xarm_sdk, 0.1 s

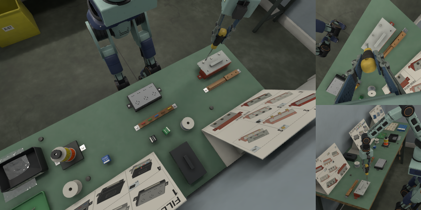R 424 269 221, 1 0 -100, 63 77 0, 31. Base. Camera 681 -218 701, -26 21 -94, 52 85 5
arm.set_servo_cartesian([424.2, 268.8, 220.7, 179.8, 0.3, 140.7])
arm.set_gripper_position(188)
base.move(0.0, 0.0, 0.0)

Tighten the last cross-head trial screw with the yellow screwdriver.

arm.set_servo_cartesian([424.6, 267.8, 221.0, 179.8, 0.3, 168.2])
arm.set_gripper_position(152)
base.move(0.1, 0.0, 0.0)
